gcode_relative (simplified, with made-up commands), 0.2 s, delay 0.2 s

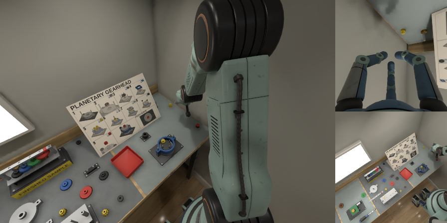R 428 -338 176, 54 -46 -71, 81 50 29, 20, tips 0 -18 147, 16 9 146, -15 9 147. Base. Head -43 46. Camera 31 155 715, 50 -48 -72, -69 -73 0

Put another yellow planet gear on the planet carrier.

G91 G1 X37.0 Y-8.4 Z-23.9 A5.9 B9.1 C0.8 S20.4
